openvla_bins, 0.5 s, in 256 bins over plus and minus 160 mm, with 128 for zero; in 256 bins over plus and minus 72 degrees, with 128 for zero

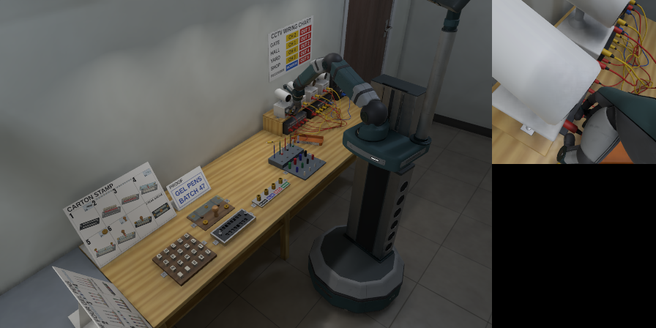R 268 -299 2255, -51 80 33, 62 7 78, 16, tips 17 25 106, 17 69 108, 7 44 69. Base. Camera 1243, -6 -80 -59

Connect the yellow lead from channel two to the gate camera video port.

144 118 113 128 130 129 39 128 128 128 128 128 128 128 127 130 128 128 128
